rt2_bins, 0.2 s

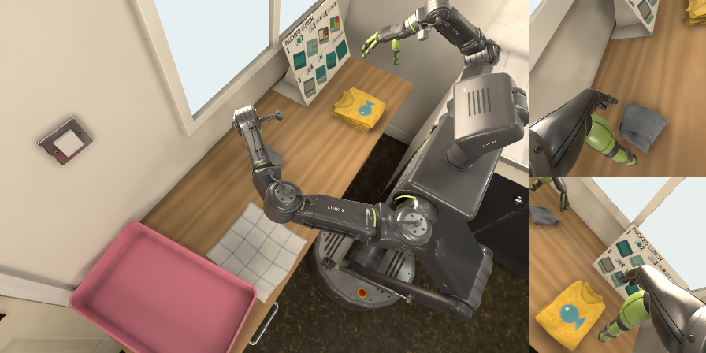R 379 -351 267, 0 0 -100, 96 27 0, 96, tips 15 -12 123, 21 106 124, 4 106 125, -13 107 122, -28 104 102. L 577 126 99, -27 9 -96, -66 71 25, 96, tips 15 12 123, 21 -103 125, 4 -107 125, -12 -107 122, -28 -104 102. Base. Camera 175 624 980, 30 -39 -87, -80 -60 -1

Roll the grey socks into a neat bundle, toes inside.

0 128 128 128 128 128 128 0 128 128 128 128 128 128 128 128 128 128 128 128 128 128 128 124 128 129 120 120 100 0 128 128 128 128 128 128 128 128 128 128 128 128 128 128 128 128 128 128
